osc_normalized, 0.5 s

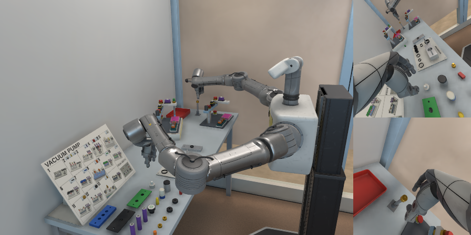R 668 -788 927, -1 -1 -100, 12 -99 1, 27, tips 14 19 123, 17 77 123, 6 47 80, -11 43 71. L 645 217 932, 0 0 -100, -11 99 0, 37, tips 14 -24 134, 26 -77 135, 7 -78 135, -11 -43 71. Base. Camera 145 1240 1583, 31 -88 -36, -95 -31 -5

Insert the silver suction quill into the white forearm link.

[0.031, -0.010, -0.011, 0.001, -0.003, 0.016, 0.70, 0.005, 0.049, -0.006, 0.007, -0.043, -0.011, 0.007, 0.000, -0.007, 0.000, 0.005, -0.007, 0.000, 0.000, 0.000, 0.000, 0.000, 0.000, 0.29, 0.000, 0.000, 0.000, 0.000, 0.000, 0.000, 0.000, 0.000, 0.000, 0.000, 0.000, 0.000, 0.000, 0.000, 0.000]
